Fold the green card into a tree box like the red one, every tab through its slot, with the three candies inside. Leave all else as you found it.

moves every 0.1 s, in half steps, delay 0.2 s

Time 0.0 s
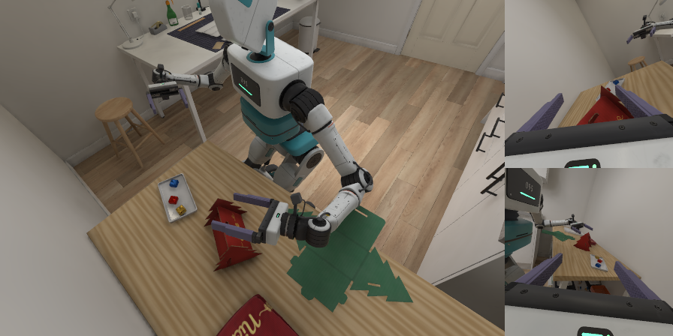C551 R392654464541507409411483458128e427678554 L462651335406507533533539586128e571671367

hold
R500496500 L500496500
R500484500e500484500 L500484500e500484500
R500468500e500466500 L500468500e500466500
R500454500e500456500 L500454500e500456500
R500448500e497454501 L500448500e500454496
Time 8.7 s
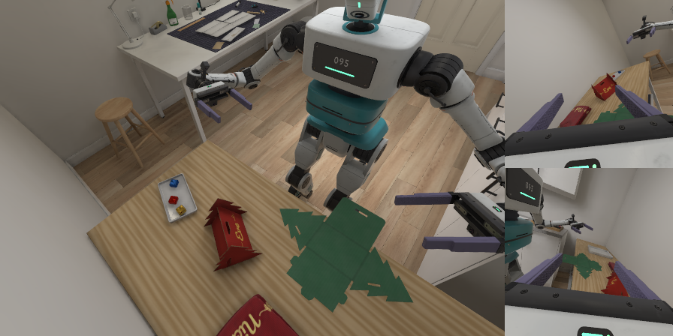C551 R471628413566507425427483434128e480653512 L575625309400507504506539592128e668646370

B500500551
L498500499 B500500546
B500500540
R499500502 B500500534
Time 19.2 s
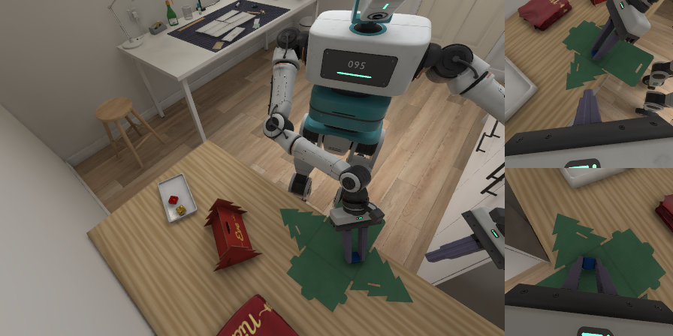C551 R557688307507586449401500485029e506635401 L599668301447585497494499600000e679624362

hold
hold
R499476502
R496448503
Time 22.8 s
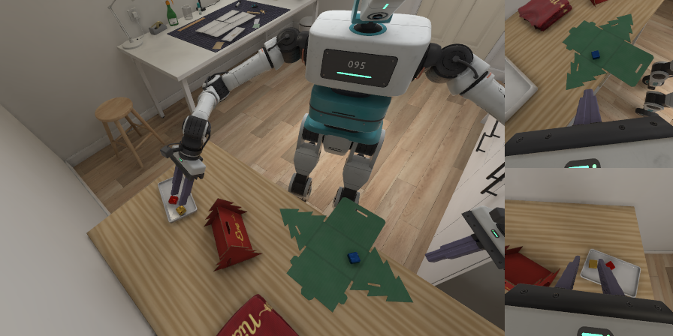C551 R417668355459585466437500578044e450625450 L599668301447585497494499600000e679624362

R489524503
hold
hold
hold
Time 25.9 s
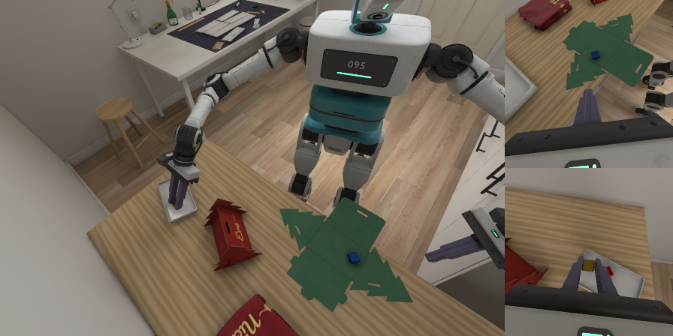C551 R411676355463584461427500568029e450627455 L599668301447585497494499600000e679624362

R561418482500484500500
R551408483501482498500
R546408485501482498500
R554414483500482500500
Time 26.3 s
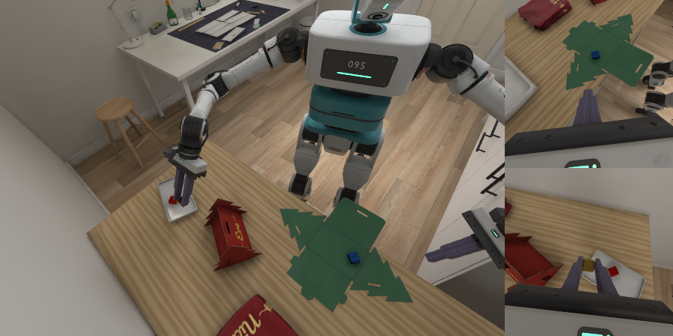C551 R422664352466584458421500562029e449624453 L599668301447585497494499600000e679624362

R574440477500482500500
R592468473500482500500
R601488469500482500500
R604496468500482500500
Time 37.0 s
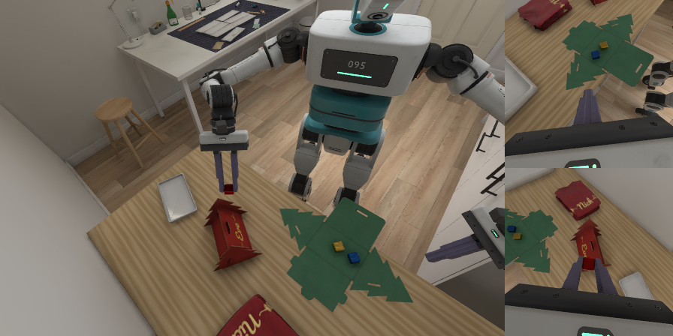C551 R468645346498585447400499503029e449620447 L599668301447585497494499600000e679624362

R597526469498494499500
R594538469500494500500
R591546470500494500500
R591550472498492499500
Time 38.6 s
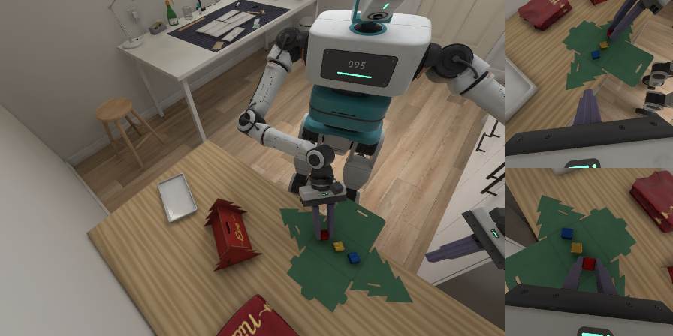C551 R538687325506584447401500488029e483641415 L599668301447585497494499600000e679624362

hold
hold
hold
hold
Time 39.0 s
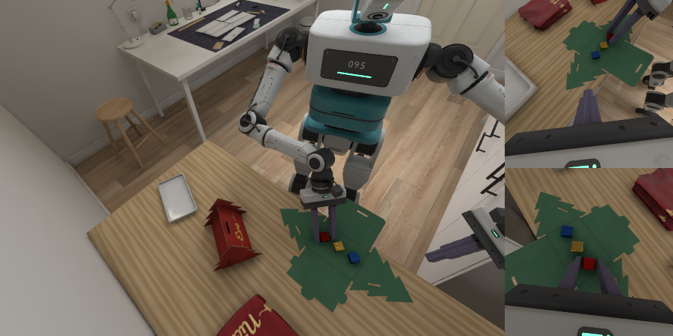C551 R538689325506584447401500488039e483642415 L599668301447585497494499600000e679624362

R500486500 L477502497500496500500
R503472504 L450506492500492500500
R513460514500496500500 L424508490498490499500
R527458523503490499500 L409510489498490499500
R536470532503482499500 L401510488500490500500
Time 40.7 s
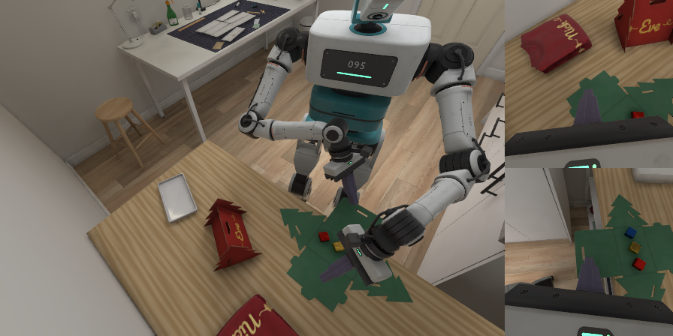C551 R568680353530586459419500441000e484642415 L527677291450585484469499595000e623630346

R532536530503478499500 L424546490497490501500
R518538518502482501500 L454550492497490501500
R507530508500486500500 L482546495
R502524501 L497536496
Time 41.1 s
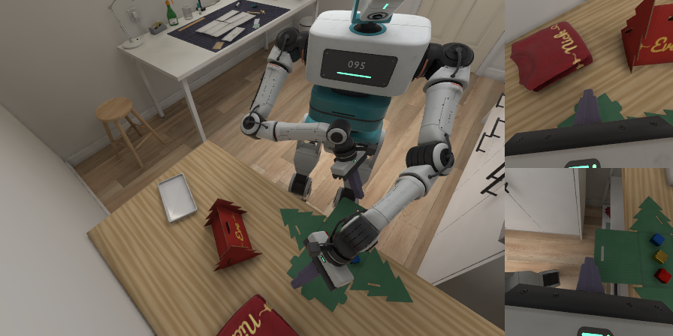C551 R575685360536587465429502430000e485644416 L510683289451585481463499593000e601625350

R500520500 L501524498500498500500
R500510500 L500512500
hold
hold
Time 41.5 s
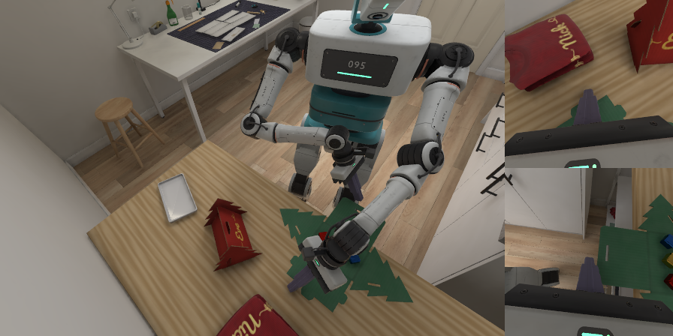C551 R576691361538587468433501425000e485646417 L508690289451585479460500592000e596626353

hold
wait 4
R493502492 L505506507
R489502486 L512506515
R489500486 L515506519
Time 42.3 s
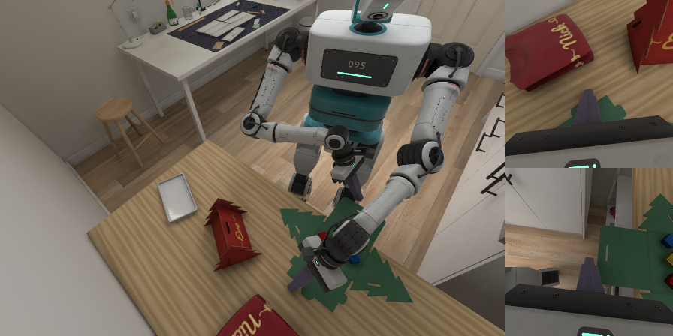C551 R576691361538587468433502425000e485646418 L508690289452585479460500592000e596626353

R492498489 L514506516503502499500
R495498493 L511506510
R493496492 L508502506
R494488495 L506496505
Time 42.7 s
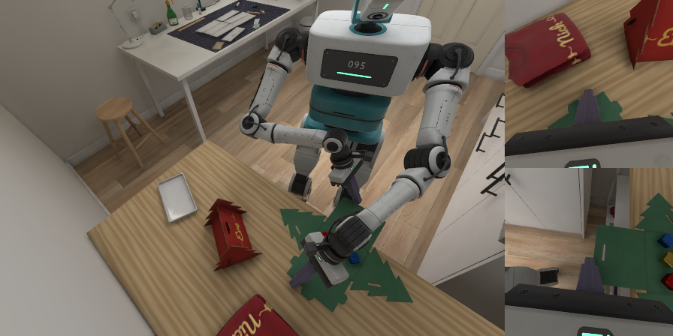C551 R574691359539587468434502425000e484645417 L510690291451584478460500592000e602630352

R492476494 L504486505
R493466492 L506474505
R490456488 L510466507
R488448485 L513460509
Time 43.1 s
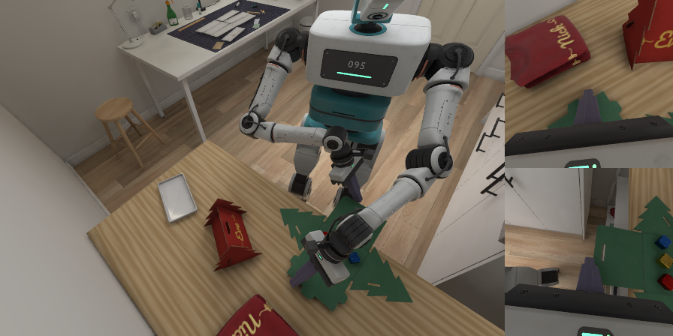C551 R574688359539587469434503425000e484644417 L510687292451584479460500592000e603630351

R484444483 L514458512e519500494
R480448481 L517460515e522502493
R480454478 L516464517
R481464479 L515472514501500498500
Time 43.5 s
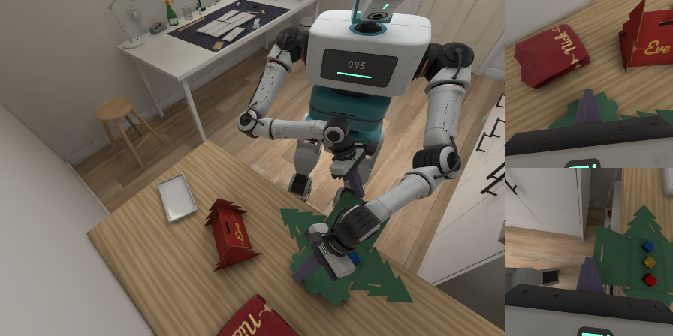C551 R572676356539586468434502425000e483639413 L511678293451584479460500592000e606628349

R487478486 L511484510
R498502499 L502504501
R508524511 L493520492
R514538516 L487532486
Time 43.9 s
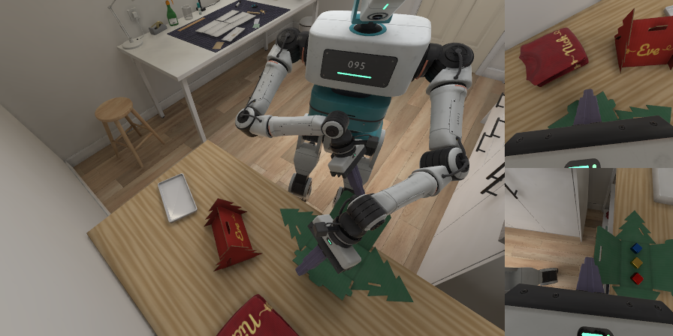C551 R570670353539586468434502425000e482635411 L514673296451585479460500592000e610628348

R516544517 L486536484
R516540517 L488532485
R512526513497500501540 L488522485500502500500
R495498493487500504500 L487508486500506500500
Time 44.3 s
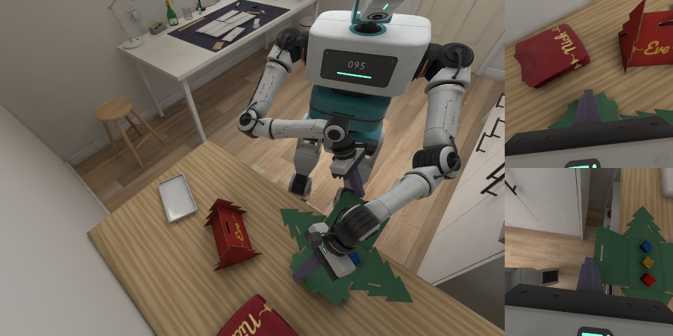C551 R573678357538587468433502425000e483639413 L511680293451585479460500592000e606628349

R475476474478500509500 L487500491500510500500
R478478477481500506500 L494496495
hold
L501500498
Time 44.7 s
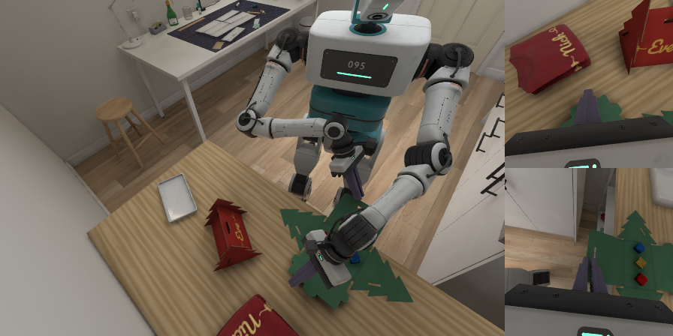C551 R571677354535584458434491426017e482640414 L508682290451585482465499594000e600625351

hold
hold
hold
R500528500489498503500 L492522498500506500500
R500550500480498503500 L487542498500512500500
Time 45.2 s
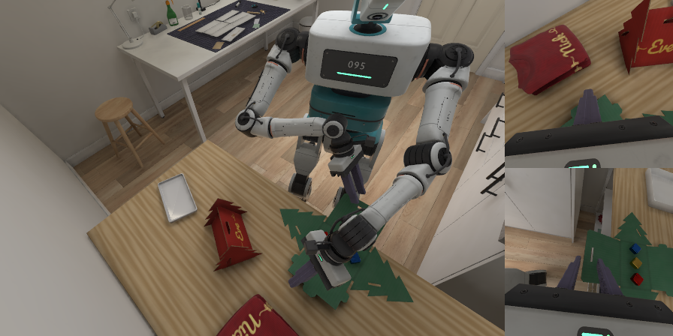C551 R570677354535583457434490426040e481639415 L508682290451585482465500594000e599625351

R494536495482498500500 L493532505
R487506486489498495500 L504512509
R486480484495498493500 L508504506
R487464486499498493500
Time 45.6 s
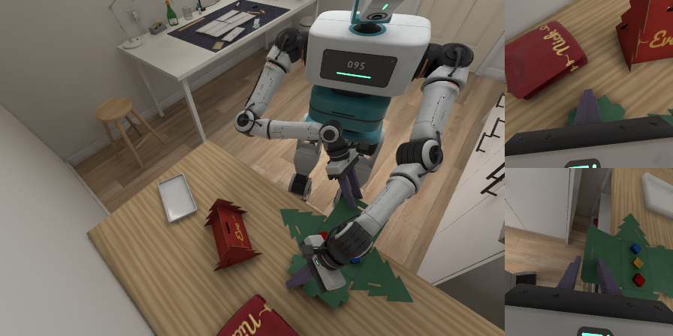C551 R569683353535578448435481427040e480644419 L507688291450585484470500595000e595624353

R480450481501500494500
R473442473504500493500
R466444465508500493500
R463448459511502492500
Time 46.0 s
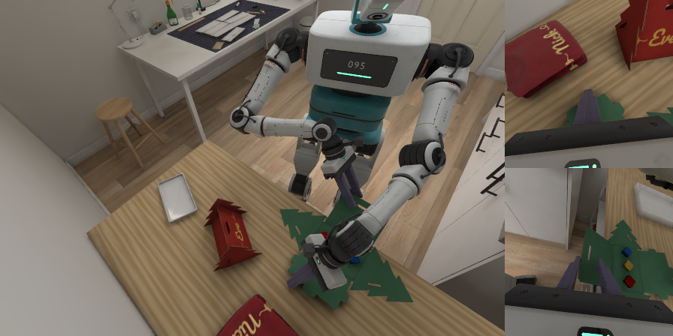C551 R566675350540576449435485426040e476641420 L507688291449585484470500595000e597626352

R458454454511502492500
R454462450509500491488
R451470446508500493500
R455480448505500494500
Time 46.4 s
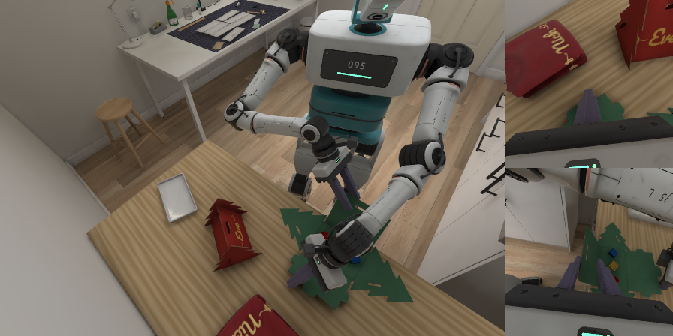C551 R558664341545577455434495425040e472633418 L507688291449585484470500595000e597626352

R473490468
R490496488
R498498499500502500500
R500500500500502500472
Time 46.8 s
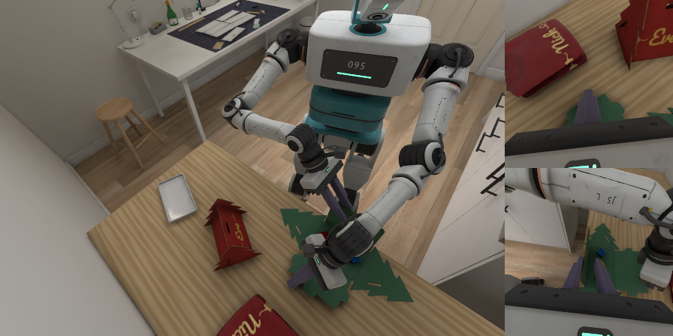C551 R551660332548577458434500425028e471629416 L508688291450585484470500595000e597626352

R500500500500500500500
hold
R500500500
hold
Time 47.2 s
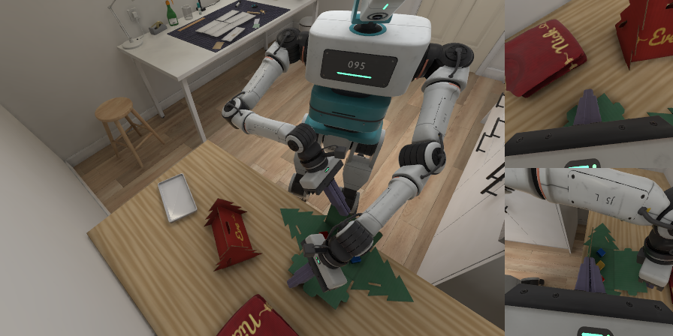C551 R551660332548577457434500425001e471629416 L508688291450585484470500595000e597626352

L504500506500504500500
L509498513500510500500
L511488514499516502500
L509476513499522502500
L510464516501528503500
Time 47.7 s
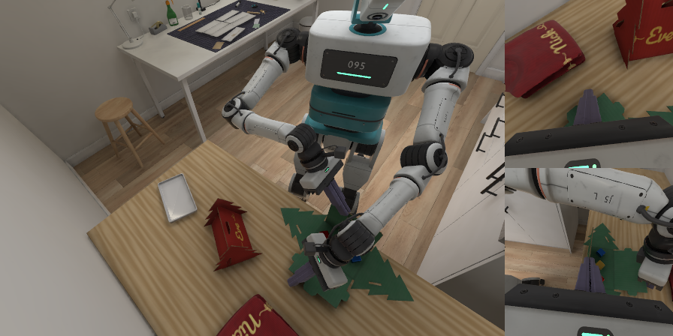C551 R551660333549577458434501425001e471629416 L508688292449585486473500596000e599627352

L512454520501534503500
L519452525501538503500
L521452529501538503500
L526456533500538504500
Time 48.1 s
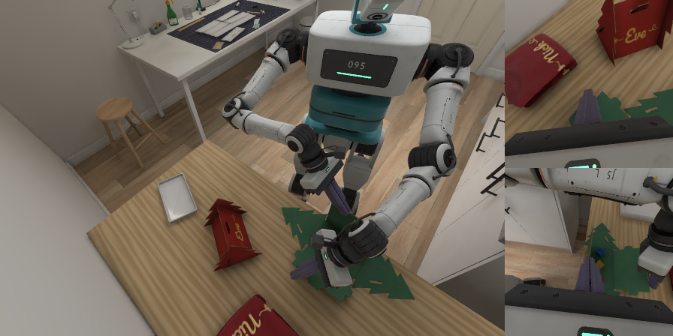C551 R551660333549577458434502425001e471629416 L510680296445584496493500600000e602625349

L530462538502536505500
L536470543503536504500
L540476545501536503500
L540484545501536503500
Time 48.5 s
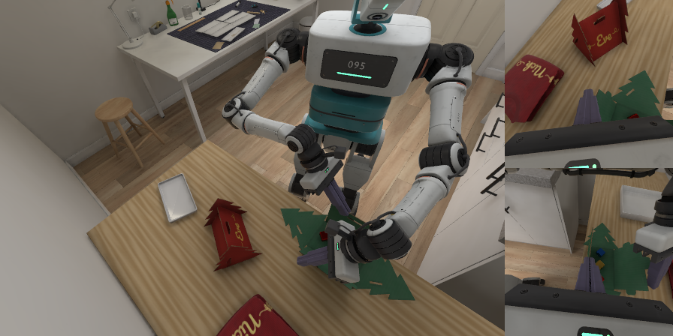C551 R551660332549576458434501425001e471629416 L515670303444582512521500598000e607623347

L538492544504534502500
R498500499 L544502538505528503500
L545510530504524505500
L530508515
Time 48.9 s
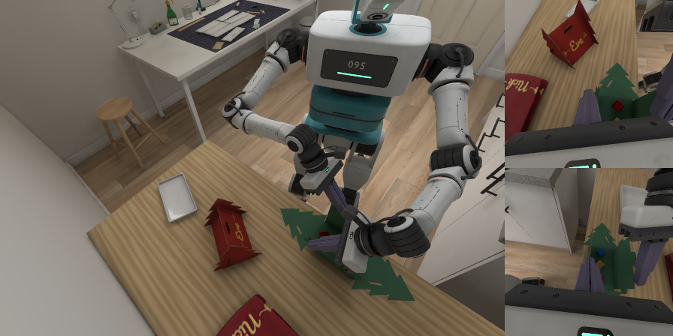C551 R551660332549577458434501425001e471629416 L524666313447580527546500589000e613624345

L511502505
hold
L500500500
L500500500500502500500
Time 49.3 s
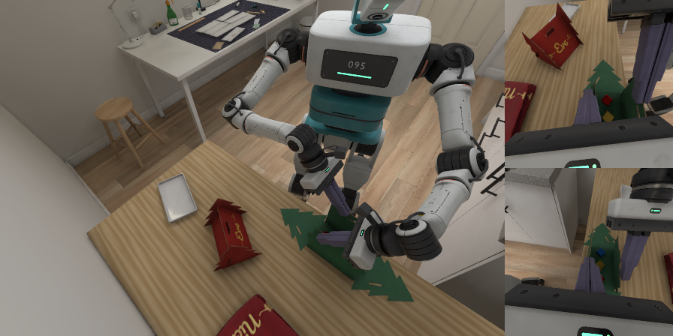C551 R551660332548577458434500425001e471629416 L530668317448579534555500584000e618627345

L500500500
R493500501501502498500 L505502498
R482500504505502496500 L513506497
R468500510507502495500 L514512498501502498500
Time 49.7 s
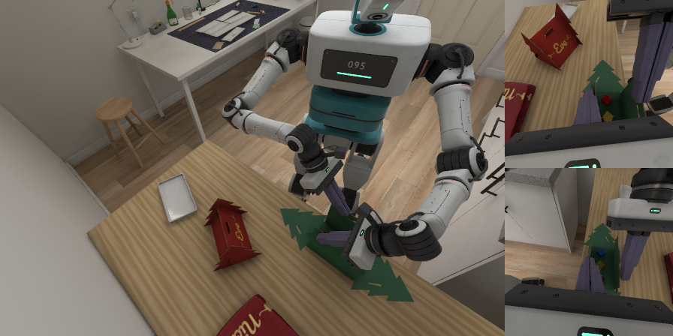C551 R551660332548577458434500425001e471629416 L530668317449579534556500583000e618627345

R452502518510506494500 L516518499499504497500
R441502524510510494500 L509520505501504498500
R445500528508508493500 L490512515500506500500
R445500528508506493500 L488512514500506500500e483508507
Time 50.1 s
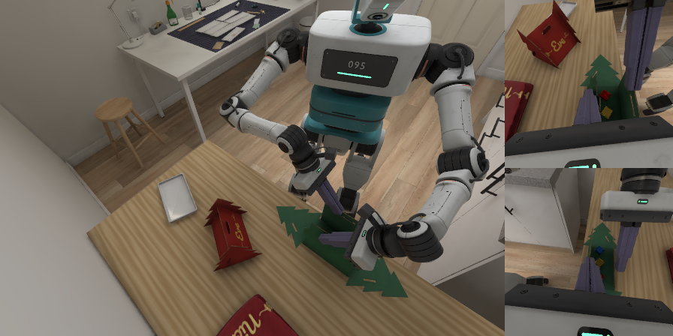C551 R545660334551576461433507426001e468629419 L532670317449579535557500582000e619627346

R449502526508506493500 L491514509500504500500
R456502520508504493500 L499516502500504500500
R464502513508504493500 L510516494
R472504502509504491500 L511510492
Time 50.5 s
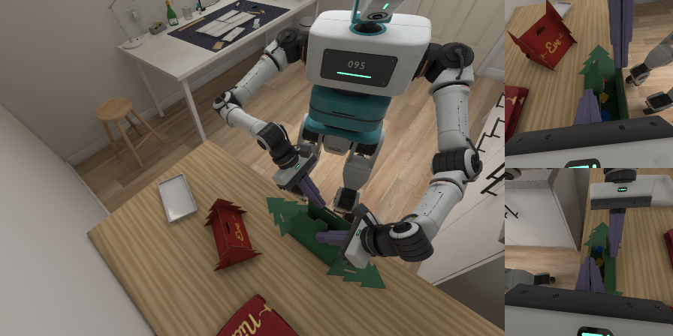C551 R533660340554576463431515430001e461629428 L530672320450579537560500580000e617629347

R479508492514502487500
R482508486514500485500
R485508486514500487500
R487508486513502488500
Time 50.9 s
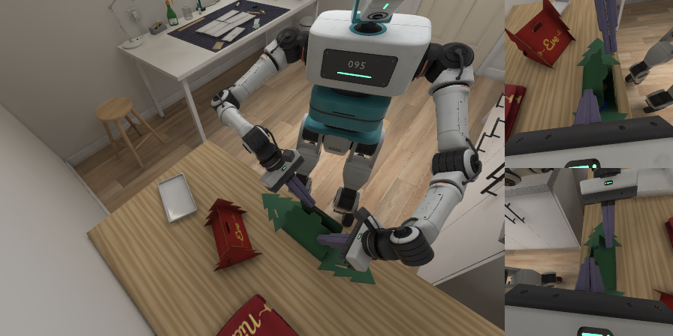C551 R527661341559574468431526432001e460629430 L532675319451579537561500579000e617629347

R487508486513502488500 L499500497
R487508486513500488500
R488508489512500490500 L496498498
R489508490509502491500
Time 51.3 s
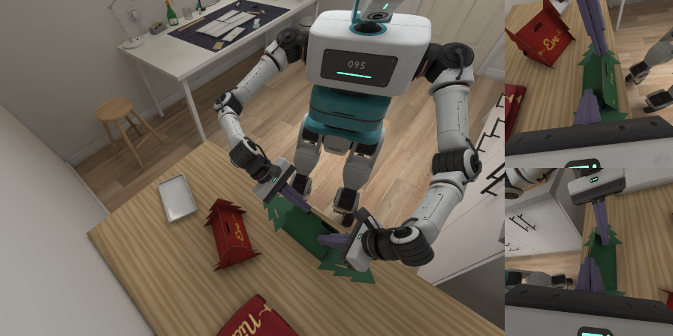C551 R524663338567570476435540436001e463630426 L532675318451579537561500580000e617629347

R491508491509502491500 L498498499
hold
R497504496503502499500 L500500500
L497496492
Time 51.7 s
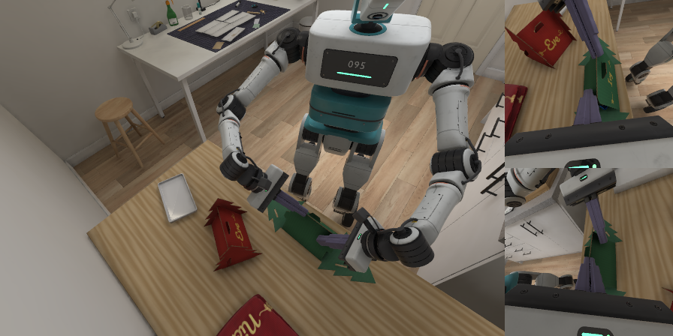C551 R522664336573566482439550439001e466630423 L531674318451579537561500580000e616629347

R499502497499502502500 L490490475
R498502499498502504500 L489488474
R500502500499502502500 L493492487
L499498497
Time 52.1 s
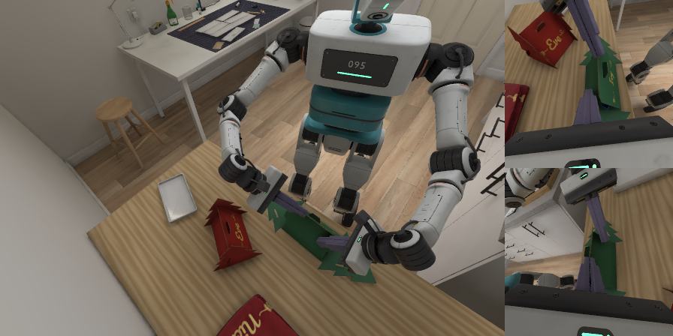C551 R522664336573566482439551439001e466630422 L531673315451579538561500579000e613626346

R502500501 L501500498
hold
R500500500500500500519
hold
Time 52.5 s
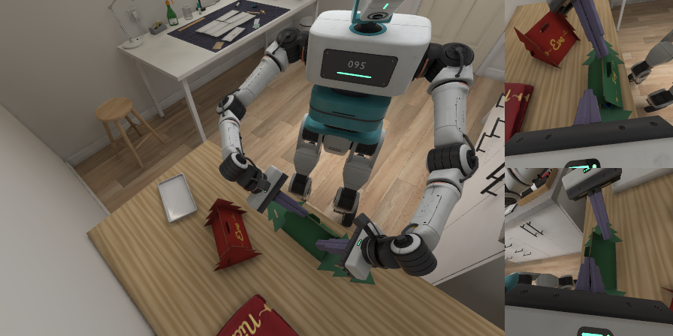C551 R522664336572566481438550439001e466630423 L530672314451579538561500579000e611624346

hold
hold
hold
hold
